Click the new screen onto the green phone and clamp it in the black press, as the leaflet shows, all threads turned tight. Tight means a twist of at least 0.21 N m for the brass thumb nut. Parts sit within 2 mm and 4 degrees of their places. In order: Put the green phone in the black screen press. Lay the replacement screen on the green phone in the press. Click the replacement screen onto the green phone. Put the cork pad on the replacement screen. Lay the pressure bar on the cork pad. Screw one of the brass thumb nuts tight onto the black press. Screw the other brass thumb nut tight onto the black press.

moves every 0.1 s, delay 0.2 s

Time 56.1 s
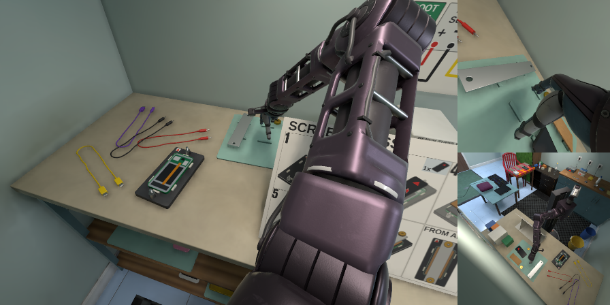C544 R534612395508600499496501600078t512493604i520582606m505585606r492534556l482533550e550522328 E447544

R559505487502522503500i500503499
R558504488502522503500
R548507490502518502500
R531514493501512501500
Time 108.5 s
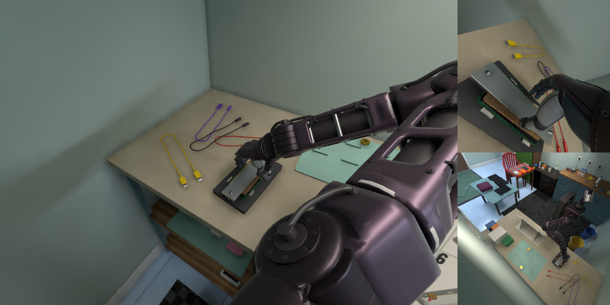C544 R514615352511598515422499563049t513508604i520570605m505571606r492534555l482533550e579534310 E447544

R499501499501498500500t500513500i500488500m500488500
Ri500488500m500488500
Rt500504499i500497499m500497499
R500501499t502520494i499490497m500490496r500500498l500500499
Rt500502500i500497500m500497500r500499500l500500501
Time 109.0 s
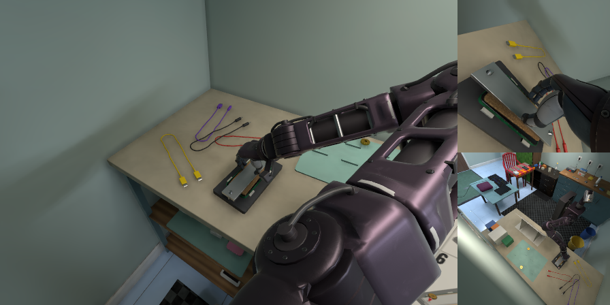C544 R514615351511598516421498561029t513519604i520560605m505560606r492534555l482533550e579534310 E447544

hold
R500500499t500506499i499497500m500496500l501500500
Rt503526489i498487496m499486494r500500498l500500498
Rt500498501i500501500m500501500r500501500l500499500
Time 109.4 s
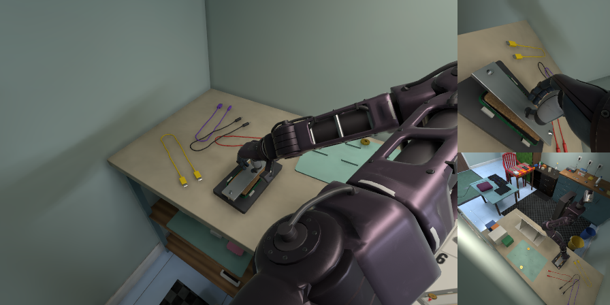C544 R514615351511598516421498562016t513526603i520555605m505555605r492533555l482533550e579534310 E447544

R500501499t499489503l500500501
hold
Rr500500501
R499501499
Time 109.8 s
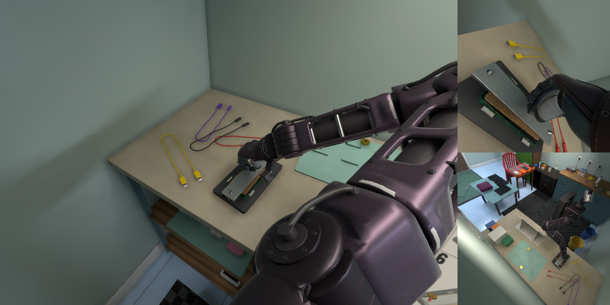C544 R514614351511598516421498562008t513531603i519553604m505552604r492534555l482533550e579534309 E447544

hold
hold
hold
R505501506
R511501513
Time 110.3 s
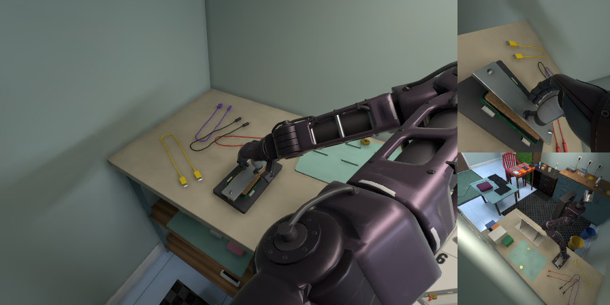C544 R514615351511598516421498562020t513523604i520556605m505556605r492534556l482533550e579534309 E447544

R514501518
R514501519
R514501518
R513502516
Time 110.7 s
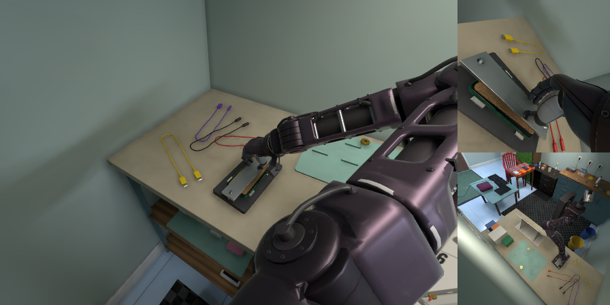C544 R518615356511598516421499562020t513523604i520556605m505556605r492534556l482533550e578532309 E447544

R508505510
R503508505
R500507501
R500503501
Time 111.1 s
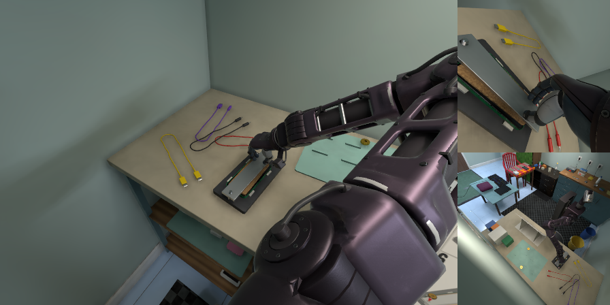C544 R523616362511598516421499562020t513523604i520556605m505556605r492534556l482533550e577529310 E447544

R500499500i500501501
R500495499
R499495498
hold
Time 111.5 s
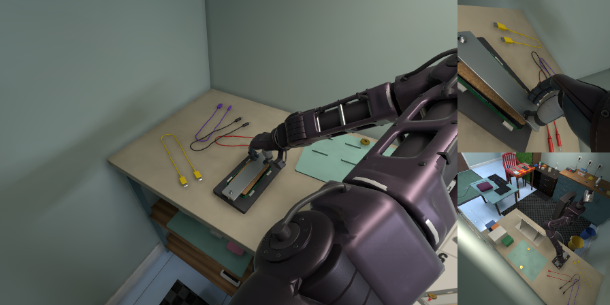C544 R523616362511598516421498562020t513523604i520556605m505556605r492534556l482533550e577530310 E447544

hold
hold
hold
R499500499
hold
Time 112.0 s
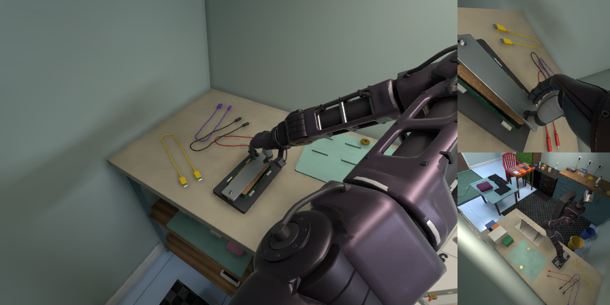C544 R523615362511598516421498562020t513523604i520556606m505556605r492534556l482533550e577529310 E447544

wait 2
R503489503499504500500t500495500i500505500m500505500
R510480508498509499500t500489500i500511500m500511500
R521481519496519499500
R532492529495528499500
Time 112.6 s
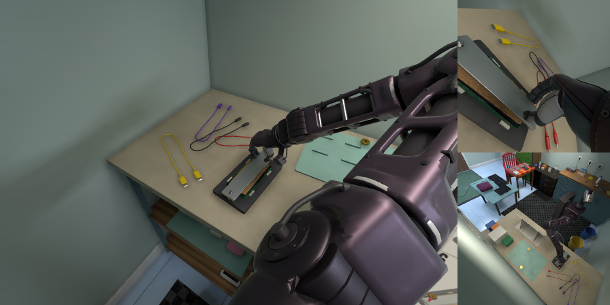C544 R524612363511598515423499564025t513521604i520558606m505558605r492534556l482533550e576527309 E447544

R539499536494534498500
R541501536493536498500
R541501530494536498500
R541501524496536499500
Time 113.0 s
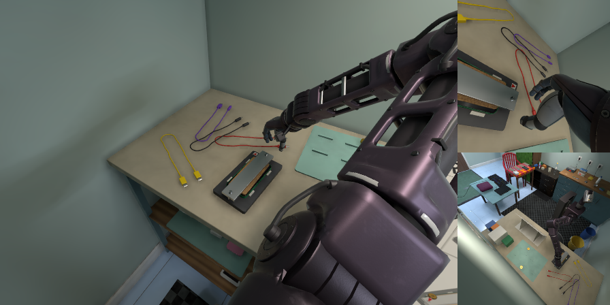C544 R537609374517599502452506587042t513512604i520567606m505566605r492534556l482533550e570520311 E447544

R542501515497536499500
R542501507498536499500
R542502497500536498500
R541502489502536498500
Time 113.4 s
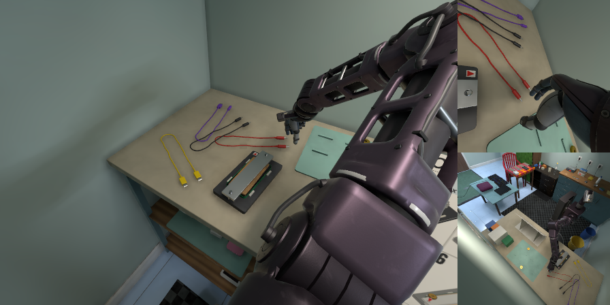C544 R553609382515598488498513599042t513512604i520567606m505567605r492534556l482533550e567520315 E447544

R541503481504536498500
R540503474505536498500
R540503469505536498500
R539503467505536498500
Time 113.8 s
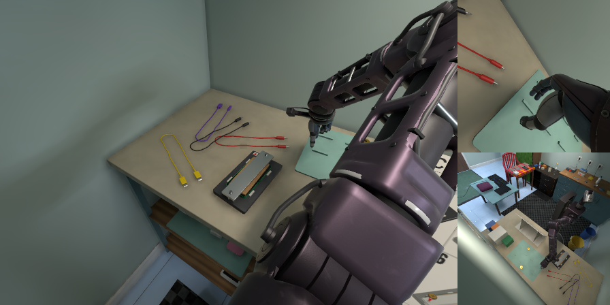C544 R569610377509598485545510589042t513512604i520567606m505567605r492534556l482533550e567519315 E447544

R539504466505535498500
R540504466505536498500
R539504467505536498500
R539503467505536498500
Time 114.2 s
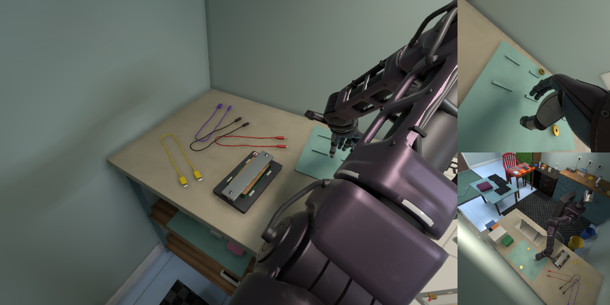C544 R584611365505599488581503559042t513512604i520567606m505567605r492534556l482533550e568517311 E447544

R539504466505536498500
R539504466505536498500
R539504466505536497500
R537505468505534498500
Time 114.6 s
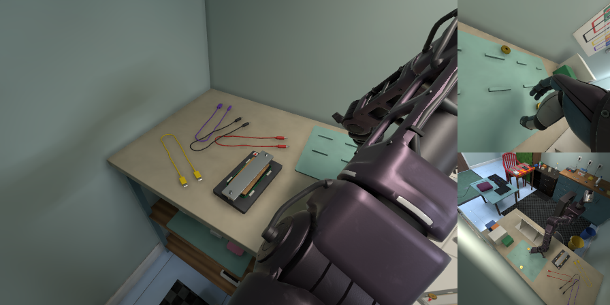C544 R600612352502600494599498514042t513512604i520567606m505567605r492534556l482533550e570516309 E447544

R527511477504525498500
R516517486502515499500
R505514494500506499500
R501507498
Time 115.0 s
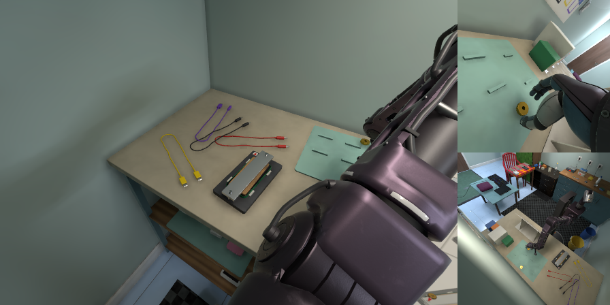C544 R613615342503600499597497474042t513512604i520567606m505567605r492534556l482533550e572519309 E447544

hold
hold
hold
hold
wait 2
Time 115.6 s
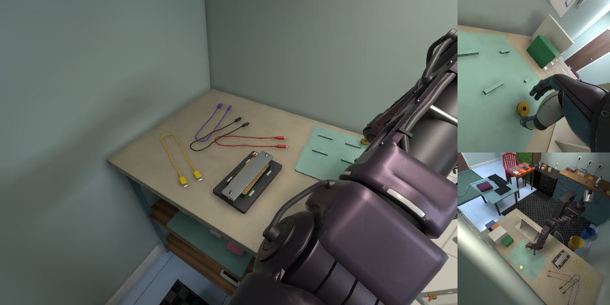C544 R614618341504600499596496471042t513512604i520567606m505567605r492534556l482533550e573522310 E447544

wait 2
R500508499
R501515499
R501518499
R500514499
R499508499
hold
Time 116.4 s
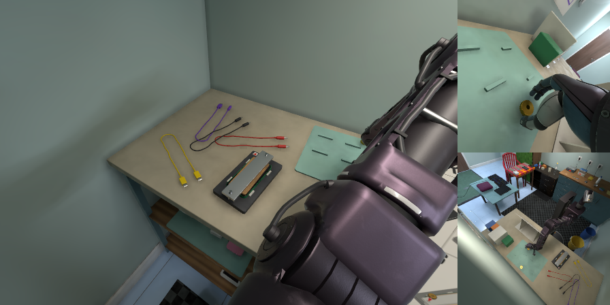C544 R614622341504600499596496472042t513512604i520567606m505567605r492534556l482533550e573525312 E447544

hold
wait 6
Rt500511500i500489500m500490500
Rt500513500i500488500m500488500
Rt500512500i500488499m500488500
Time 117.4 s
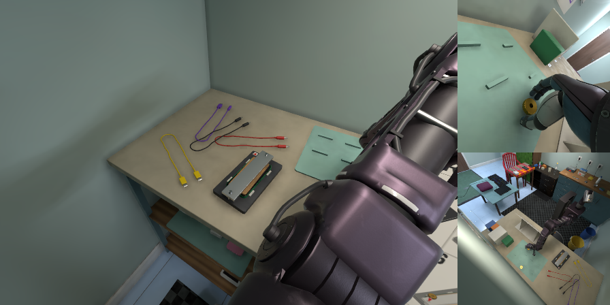C544 R614624341504600499596496471042t513512604i520567606m505566605r492534556l482533550e573527313 E447544

Rt500504499i500497499m500499499l500500499
Rt501509497i499496498m500498498r500500498l500500498
Rt502516495i499494498m500495497
Rt502516495i499492498m500493497r500500497l501500498
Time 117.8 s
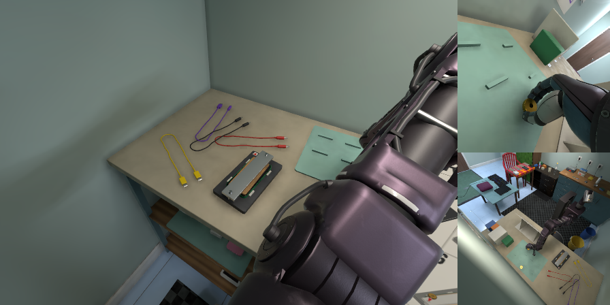C544 R614624341504600499596496471023t512521605i520557605m505557605r492534556l482533550e573526313 E447544

Ri499491498m500492498l501500498
Rr500500498
Rr500500498l500500498
Rt501515496r500500498l500500498
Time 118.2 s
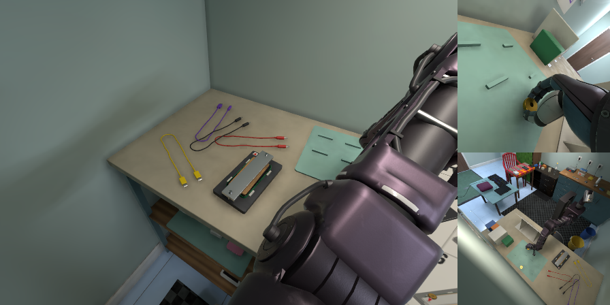C544 R614624341504600499596496471021t513524604i520557605m505557604r492534553l483533548e573527313 E447544

hold
Rr500500498l500500498
hold
R499499499
